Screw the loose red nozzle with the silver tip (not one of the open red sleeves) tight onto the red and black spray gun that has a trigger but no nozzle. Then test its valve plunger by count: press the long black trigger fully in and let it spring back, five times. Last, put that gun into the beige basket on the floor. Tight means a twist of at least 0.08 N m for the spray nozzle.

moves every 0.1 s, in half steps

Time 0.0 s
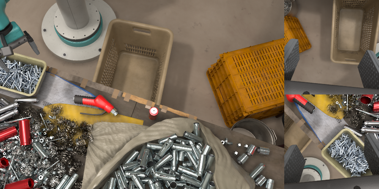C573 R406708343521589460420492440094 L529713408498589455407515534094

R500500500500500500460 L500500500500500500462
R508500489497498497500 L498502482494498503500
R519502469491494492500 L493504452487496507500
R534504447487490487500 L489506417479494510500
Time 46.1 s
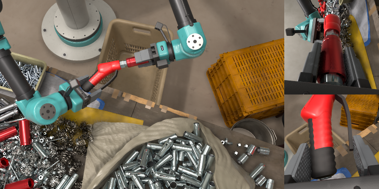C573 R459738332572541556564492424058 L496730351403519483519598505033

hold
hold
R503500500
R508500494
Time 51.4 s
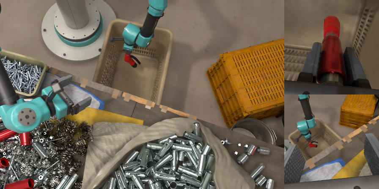C573 R450723323571542556564492424094 L486885440489599502527501596033

L494580509
L497560506
L499538501
L500516500
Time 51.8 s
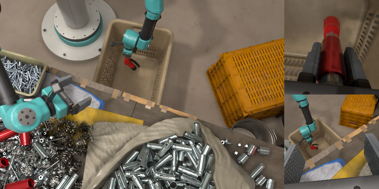C573 R450723323571542556564492424094 L485899442489599502527501596033

hold
hold
L500498500
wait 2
L500502500
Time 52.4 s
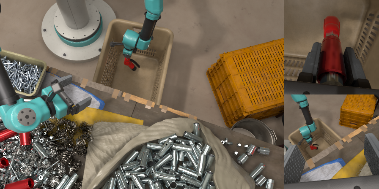C573 R450723323571542556564492424094 L485900442489599502527501596033

L500506500
L500508500
L500508500
L500508500
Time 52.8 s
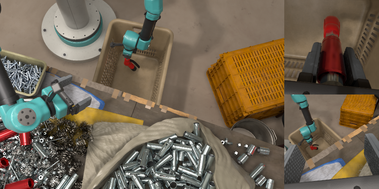C573 R450723323571542556564492424094 L485901442489599502527501596033

L500508500
L500510500
L500508500
L500500500
L500500500
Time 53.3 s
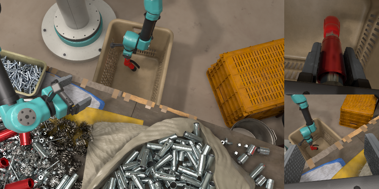C573 R450723323571542556564492424094 L485903442489599502527501596033

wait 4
L500500500500500500522
hold
hold
hold
